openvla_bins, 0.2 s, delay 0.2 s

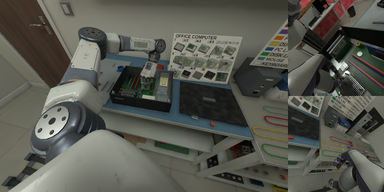R 454 220 234, 0 67 74, 71 -52 47, 37, tips 15 20 124, 24 73 125, 6 73 125, -10 40 66, -22 39 60. L 11 -77 665, 2 67 74, 50 -65 58, 5, tips 17 -33 124, 15 -61 125, 7 -45 63, -10 -43 56, -22 -42 51. Base. Head 45 48. Camera 507, 0 -67 -74

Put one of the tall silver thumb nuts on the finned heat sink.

128 128 128 128 128 128 99 128 128 128 128 128 128 128 128 128 128 128 128 128 128 128 127 127 127 128 76 70 31 128 132 128 127 124 128 128 128 128 128 128 128 128 128 128 128 128 128 128 128
